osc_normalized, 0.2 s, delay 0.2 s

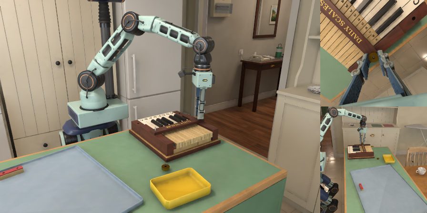R 524 294 107, -1 0 -100, -89 46 1, 25. Base. Camera 1254 -379 472, -79 52 -32, 55 84 0

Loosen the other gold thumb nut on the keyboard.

[0.003, 0.000, 0.001, -0.004, 0.000, 0.711, 0.78, 0.000, 0.000, 0.000]
